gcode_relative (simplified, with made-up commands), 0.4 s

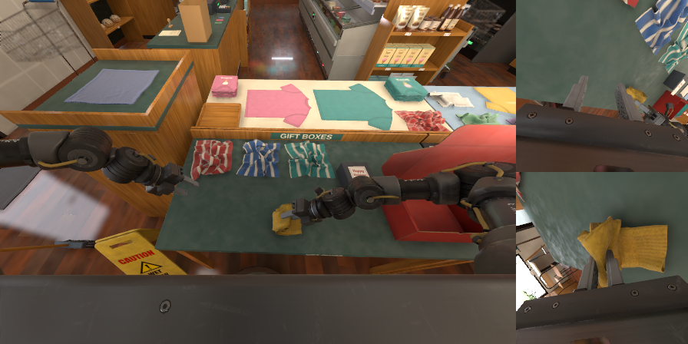R 366 -109 865, 9 65 -76, -9 -75 -66, 14. L 430 242 971, 17 -47 -87, 30 -81 50, 45. Base. Head 0 54. Camera 123 -1 1502, 58 0 -81, 0 -100 0

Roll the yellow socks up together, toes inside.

T1 G91 G1 X-4.3 Y-16.7 Z-18.2 A8.6 B-0.9 C-1.9 S12.0
